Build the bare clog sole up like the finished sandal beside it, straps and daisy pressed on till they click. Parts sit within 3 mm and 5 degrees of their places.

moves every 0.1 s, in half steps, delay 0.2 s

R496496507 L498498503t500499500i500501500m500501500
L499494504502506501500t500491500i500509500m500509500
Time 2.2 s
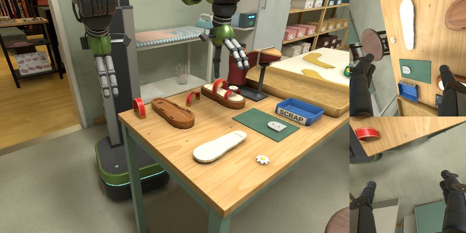C530 R447562407500600500541500409126t500425646i512574647m488574647e414475462 L541561431519588456464548580126t500575645i512426647m488426647e501499521

L502486508506516502500t500488500i500512500m500512500
L504484512514532504500t500489500i500511500m500511500
L507488519523552505500t500489500i500511500m500511500
L508496524530566505500t500489500i500511500m500511500
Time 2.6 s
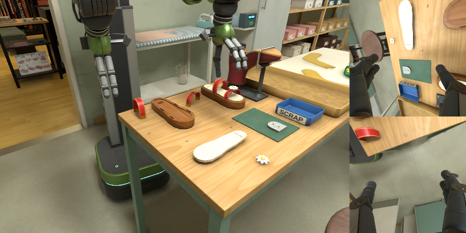C530 R447562407500600500541500409126t500425646i512574647m488574647e415474462 L541560432517589457468546582112t500565646i512436647m488436647e501498521

L507506529536576504500t500489500i500511500m500511500
L507510529538578501500t500490500i500510500m500510500
L507512529538580496500t500487500i500510500m500510500
L505514529538580494500t500498500i500502500m500502500
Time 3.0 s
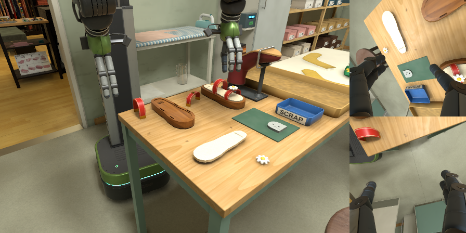C530 R447562407500600500541500409126t500425646i512574647m488574647e415474462 L542561435501595468498532595087t500553646i512449647m488449647e505492516

L504514531537582488500t500490499i500508499m500508499
L504516531533582486500t500502500i500499500m500499500
L502516533527582484500i500499500m500499500
L502518533518580488500
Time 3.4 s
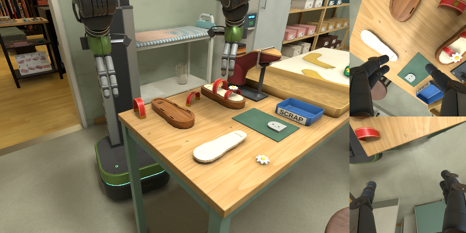C530 R447562407500600500541500409126t500425646i512574647m488574647e415474462 L544563439495599489540512591069t500543646i512457646m488457646e507482507

L503520535510580492500
L505520537503580495500
L505520537502582497500
L506520535499582497500
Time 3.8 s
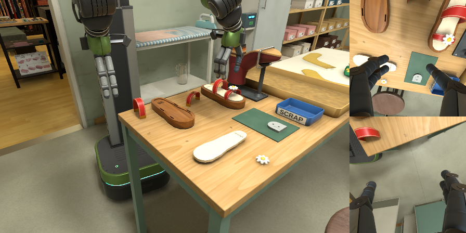C530 R447562407500600500541500409126t500425646i512574647m488574647e415474462 L544566443499600499571501570075t500547646i512454647m488454647e502487510

L507520533499582497500
L507520533498580499500
L507520533500580500500
L507522533500580500500
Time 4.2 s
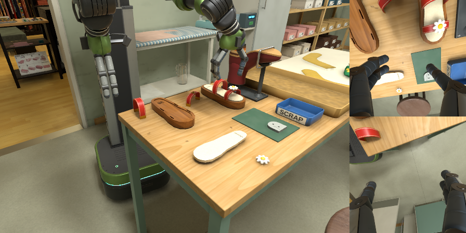C530 R447562407500600500541500409126t500425646i512574647m488574647e415474462 L546570448500600500596500527075t500547646i512454647m488454647e497501522

L505522532500580500500
L505522532498580499500
L505520532498580499500
L506520530498576499500
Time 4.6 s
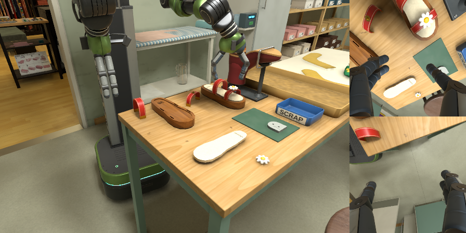C530 R447562407500600500541500409126t500425646i512574647m488574647e415474462 L547574453499600500599501484076t500547646i512454647m488454647e495509534

L506518528498570499500
L505514522498558499500
L503510517498544499500
L502506511498530499500
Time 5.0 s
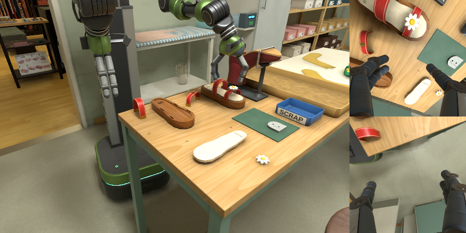C530 R447562407500600500541500409126t500425646i512574647m488574647e415474462 L548577457499600500585501447076t500547646i512454647m488454647e493514543

hold
hold
hold
hold
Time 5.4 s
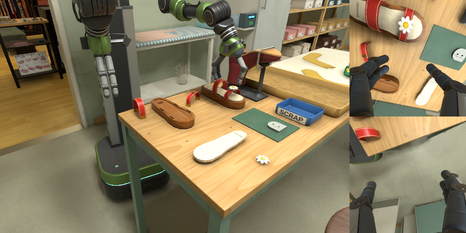C530 R447562407500600500541500409126t500425646i512574647m488574647e415474462 L548579459500600500575500434076t500547646i512454647m488454647e493516547

hold
hold
L498498503
L497496505
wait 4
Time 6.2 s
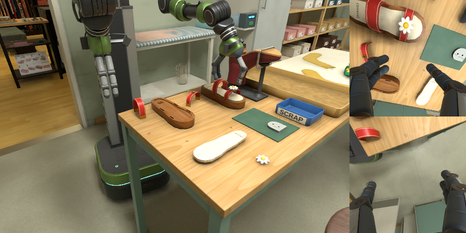C530 R447562407500600500541500409126t500425646i512574647m488574647e415474462 L548578459500600500574500433076t500547646i512454647m488454647e493516547

B503500498
B511500491
B521500483
L500502496 B531501475
B539501469
